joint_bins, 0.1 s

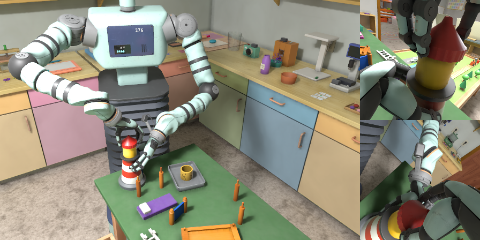R joints 75 46 -80 89 130 -61 -43, 452 -60 919, 0 -1 -100, -24 97 -1, 49, tips 12 7 105, 18 68 105, 3 69 105. L joints 27 22 -51 92 23 -31 93, 454 -57 831, 0 -82 -57, -100 0 0, 55, tips 13 -6 105, 18 -73 106, 3 -75 105. Torso joints 295. Base. Camera 1353 -95 1512, -85 20 -49, 23 97 1

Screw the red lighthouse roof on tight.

138 134 110 143 88 158 181 109 128 124 129 128 131 128 128 129 128 128 128 128 128 128 128 128 128 128 128 128 128 128 128 129 127 129 128 128 128 128
